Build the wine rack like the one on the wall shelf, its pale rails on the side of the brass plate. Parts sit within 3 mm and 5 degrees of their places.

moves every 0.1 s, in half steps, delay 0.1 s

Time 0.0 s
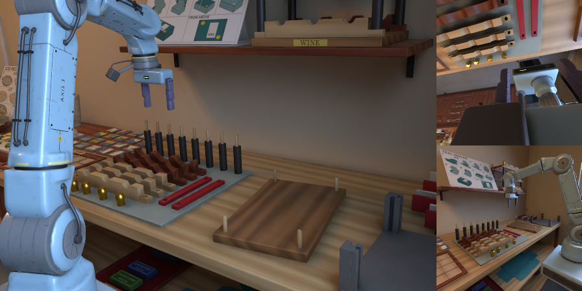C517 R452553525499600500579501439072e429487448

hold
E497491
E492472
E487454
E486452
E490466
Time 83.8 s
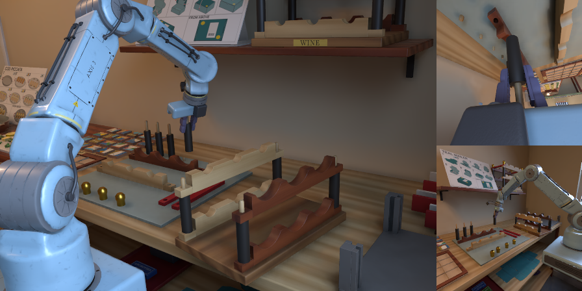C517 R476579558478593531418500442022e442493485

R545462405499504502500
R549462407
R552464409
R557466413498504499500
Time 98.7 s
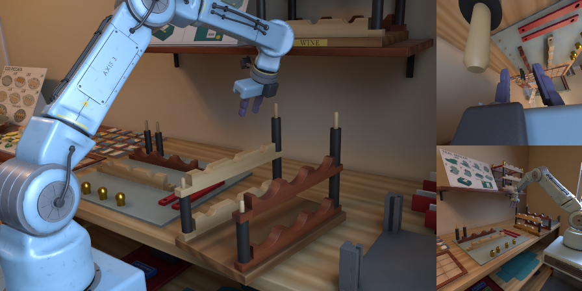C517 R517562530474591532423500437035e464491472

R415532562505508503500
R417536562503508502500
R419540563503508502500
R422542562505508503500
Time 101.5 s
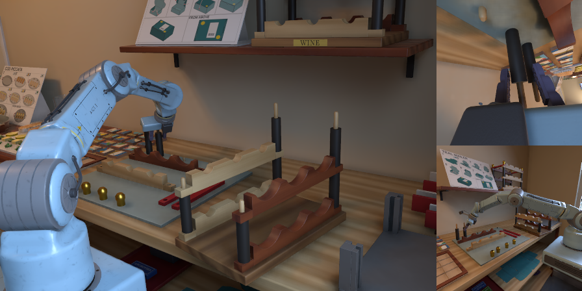C517 R445600613478582553408500462035e429536512

hold
R501498498500500500465
R500500500
hold
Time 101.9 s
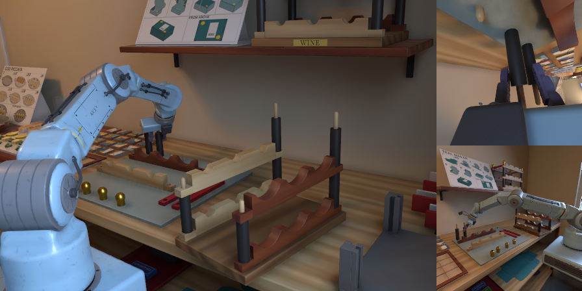C517 R444601613478582553408500462035e429537512

hold
hold
hold
R500498500
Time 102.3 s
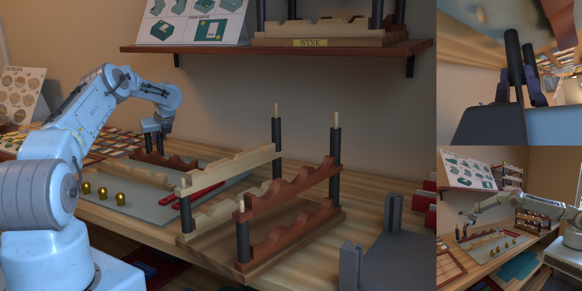C517 R444601613478582553408500462022e429537513

R501482498
R503464495
R511460474
R520462448e490422473
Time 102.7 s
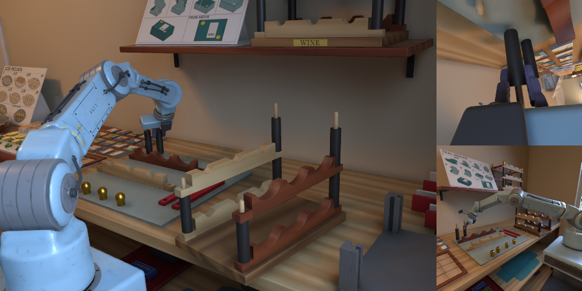C517 R445597613478582553408500462022e429534512

R526462425500498500500e492408463
R531462411
R533464405499498502500
R533464405
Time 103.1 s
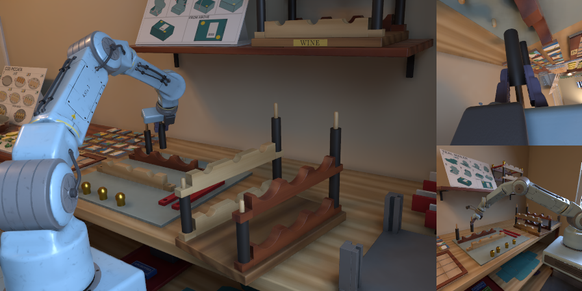C517 R450589598478582553408500461022e428515504

R534466404
R534468407500498500500
R535468405
R536468403
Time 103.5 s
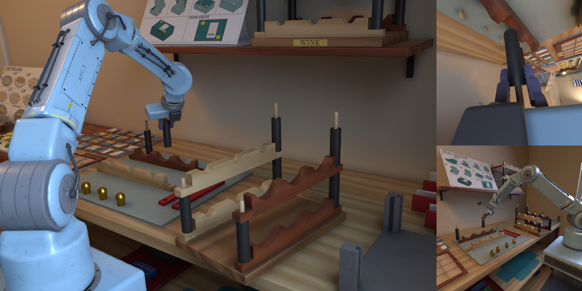C517 R457581577477581553408500460022e432497491

R534470404497498500500
R533472405
R535472402
R536472401500498500500
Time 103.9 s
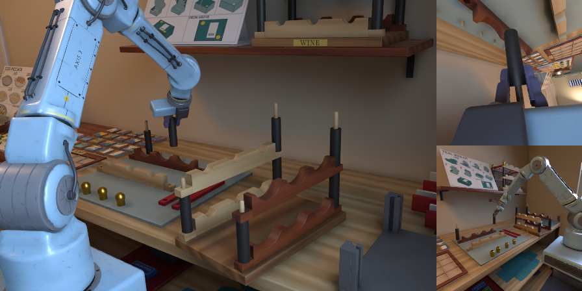C517 R465574556476582552409500459022e436484477

R536472403
R535474405
R535474402497498500500
R535474402
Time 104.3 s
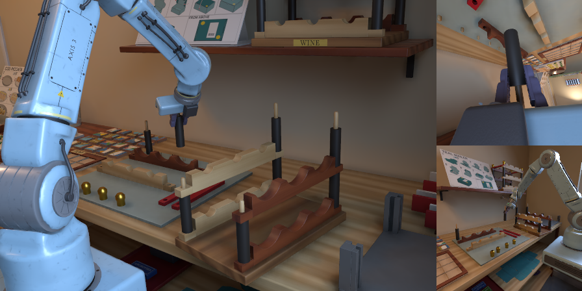C517 R472568535476582552409500458022e439475463

R538476402
R536478401500498500500
R536478401
R535478402
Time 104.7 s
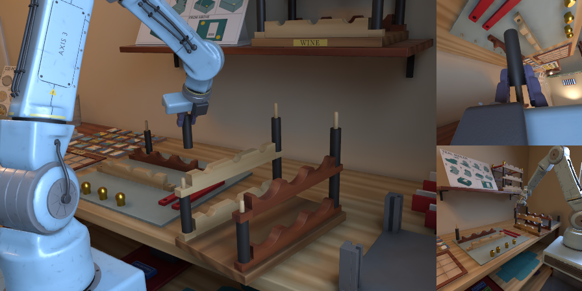C517 R480562513475582552410500456022e441470449

R535480402
R536482401499498502500
R535484402
R537486399
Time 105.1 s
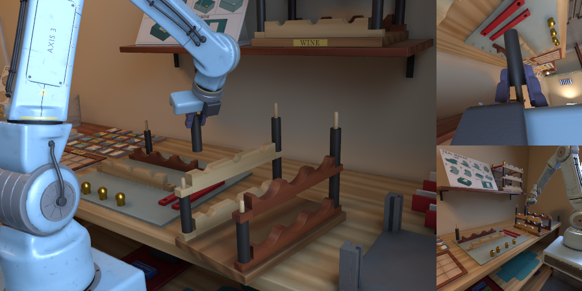C517 R487558492474582552410500455022e441466438

R537486399498498499500
R536490401
R536494401
R534496399
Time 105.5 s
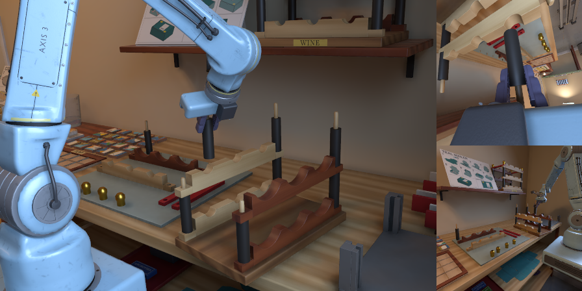C517 R495555470474582551411500454022e443465431

R534502399499498502500
R536508401
R536516408
R533520411
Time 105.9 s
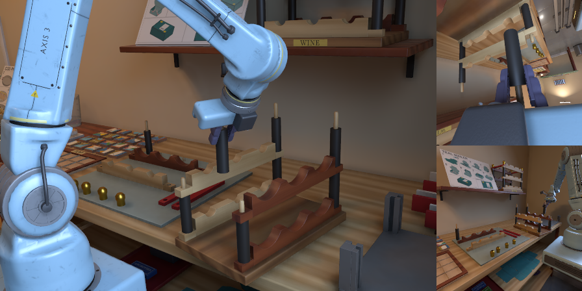C517 R502555448473582551412499453022e450467428

R527520431500498500500
R518518454e537514504
R508510479
hold
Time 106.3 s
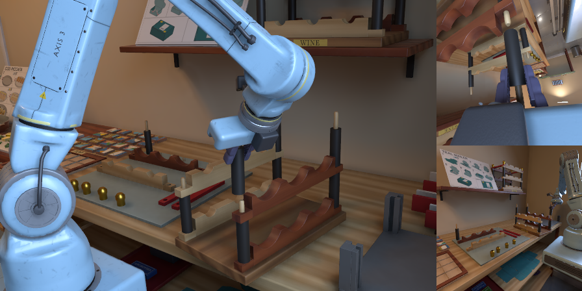C517 R508559432472581551412499453022e460470428

hold
hold
R502506501500500497500
R502512501
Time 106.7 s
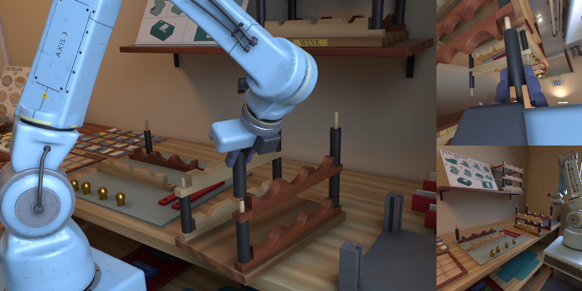C517 R509560431472582551412500453022e460470428

R502516501
R502516501
R500520500
R498522499
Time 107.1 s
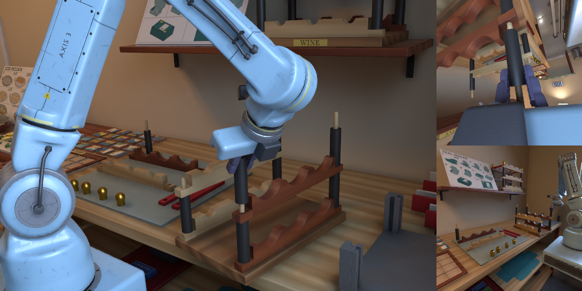C517 R509563432473582551412500453022e462471429

R500522500
R500518500
R500512500
hold
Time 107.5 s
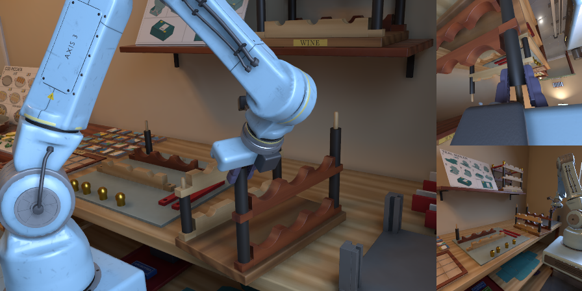C517 R509568431473582551412500453022e465473430

hold
R500502500500500500513
hold
hold
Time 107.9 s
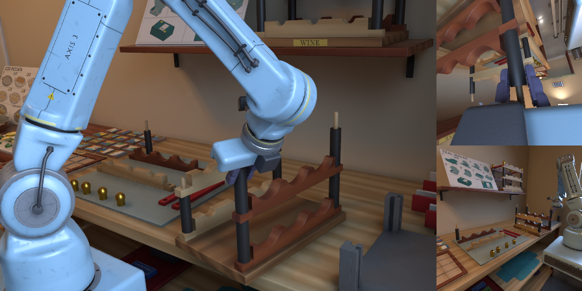C517 R509568431473582551412501453029e465473430

R499500502
R503492502
R509480501
R505470518498502499500
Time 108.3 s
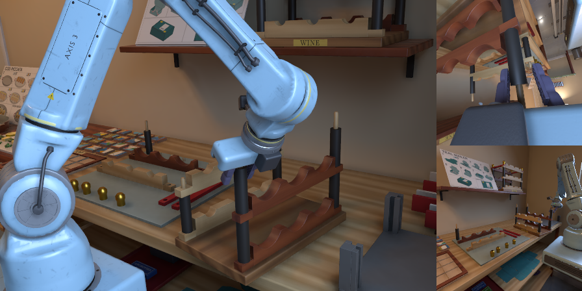C517 R509567432473582551412501453035e465473430

R495466548498504499500
R485464577500506500500
R479470593
R473478601500504500500
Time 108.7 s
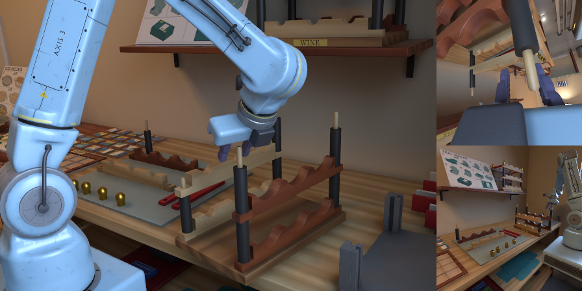C517 R508559444475582551410500456035e457469431

R470484601500506500500
R467488602502506501500
R466492603502506501500
R466496603501506498500
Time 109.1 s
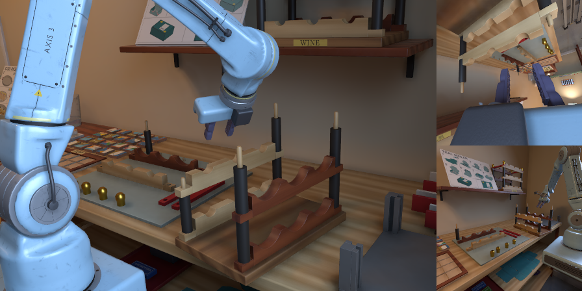C517 R501556467477582552409500459035e447467433

R463498604501504498500
R463502601500504500500
R464506599500506500500
R463508601501506498500
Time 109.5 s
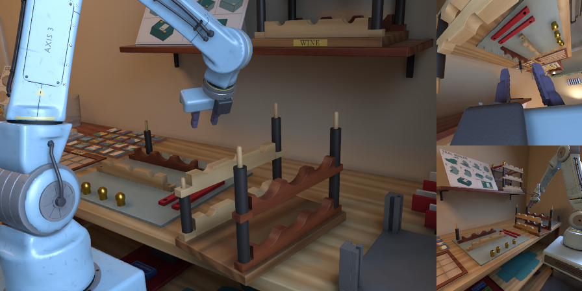C517 R492556489479582553407500463035e442466437

R461510600503504500500
R460512602502504501500
R461514600500506500500
R462516598500506500500e484518554
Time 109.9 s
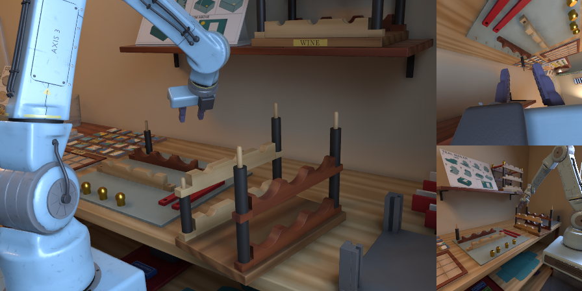C517 R484559512481582554406500467035e439468445

R460518599500506500500
R460522599
R459522596501504498500
R462524596501506498500
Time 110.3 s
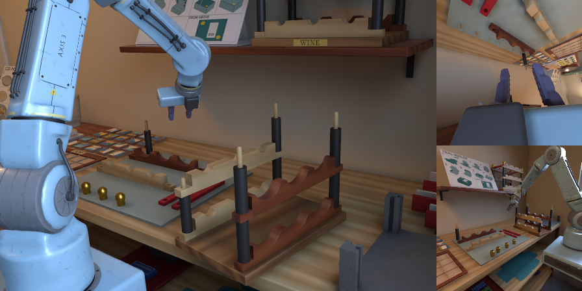C517 R474563533483582554405500470035e436473458

R458526598502506501500
R459528596502506501500
R459528596501504498500
R459530596501504498500
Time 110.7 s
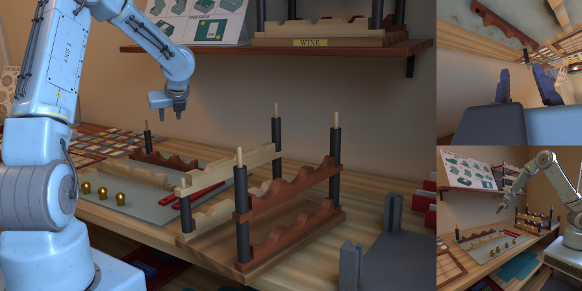C517 R465569555485582555403500475035e431480471

R460532594500506500500
R460534594500506500500
R460536594501504498500
R460536594501504498500
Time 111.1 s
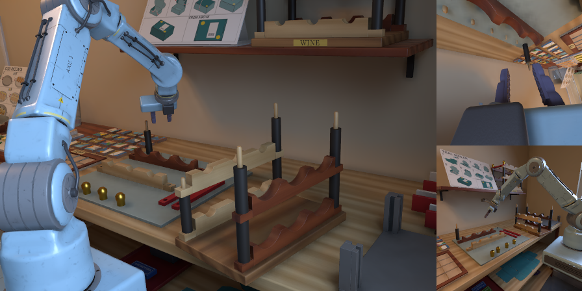C517 R455576576488582556402500479035e425491485

R460536592500506500500
R461538590500506500500
R459542593501506498500
R460542592501506498500
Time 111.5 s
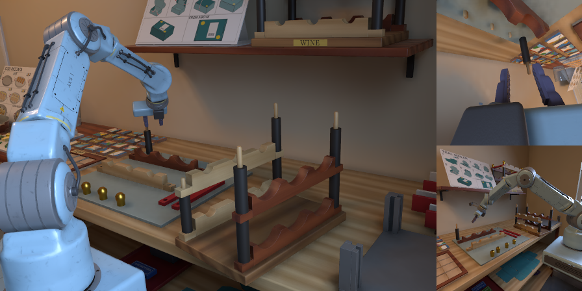C517 R445584596490582556401500483035e419506499

R463540587
R470536574500504500500
R477530557
R486518534503502500500
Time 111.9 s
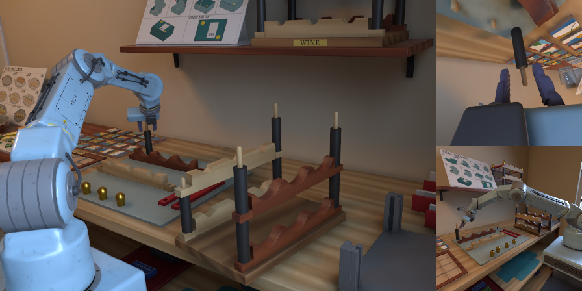C517 R437592614492582556401500486035e415527510

R498508513
hold
hold
hold
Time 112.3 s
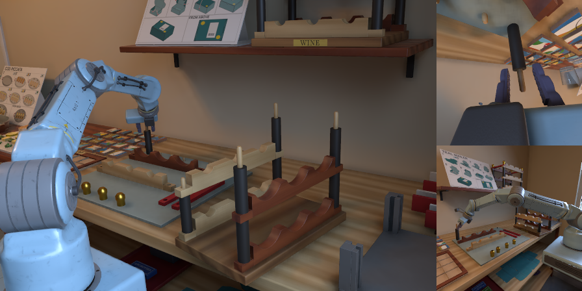C517 R436594617492582557401500487035e415533512

hold
R497516510
R493530520497500500500
R492534521
R495528518
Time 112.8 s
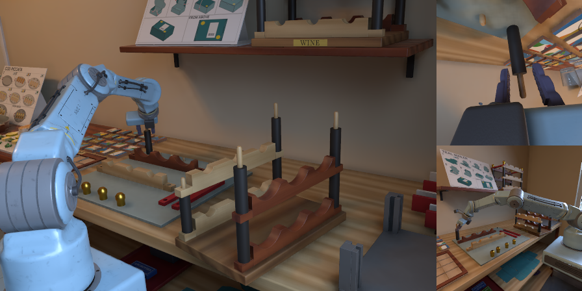C517 R435597619492582556401500487035e417538513

R496516509
hold
hold
R499500502500500500465
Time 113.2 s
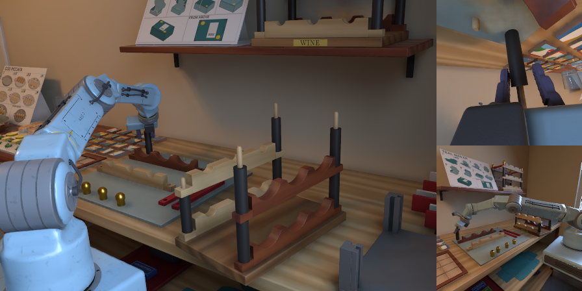C517 R434601621492582556401500487035e418544515

hold
hold
hold
hold
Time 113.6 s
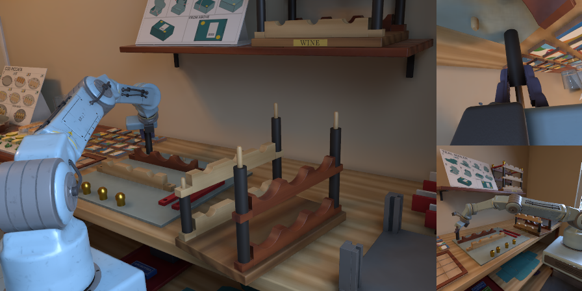C517 R434601621492582556401500487022e418545515

hold
R501496498
R501480498
R503464495500498500500
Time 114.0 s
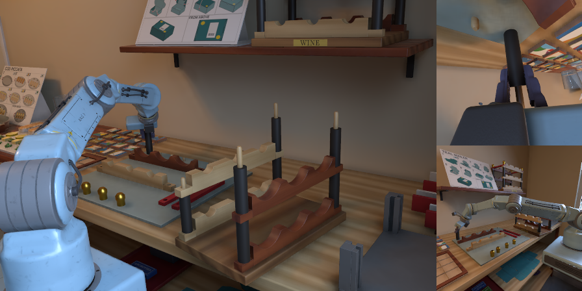C517 R434601621492582556401499487022e418544515

R511460474500496500500
R519462449500494500500
R522462430500492500500e484398464
R529464418500490500500e496396458
